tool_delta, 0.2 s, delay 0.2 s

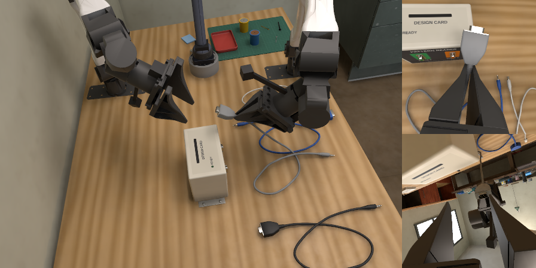R -92 536 535, 84 51 -19, 27 -8 96, 54. L 31 561 532, -69 72 9, 14 1 99, 8. Camera 709, -8 76 65, 99 10 0

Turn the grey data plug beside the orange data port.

R485505526491498489500 L501500500500501500492
